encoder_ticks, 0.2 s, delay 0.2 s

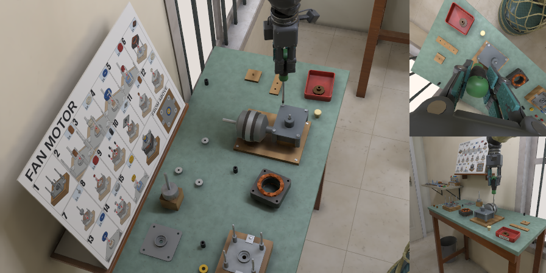R joints 98 47 85 112 -85 -90 44, 682 -164 254, -1 -2 -100, -36 93 -1, 31. Torso joints 716. Camera 446 786 1278, 27 -53 -80, -93 -34 -9
3161,2584,3016,3324,1086,1023,2545,31,716

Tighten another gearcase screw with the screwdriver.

3150,2587,3029,3331,1070,1019,2014,20,718
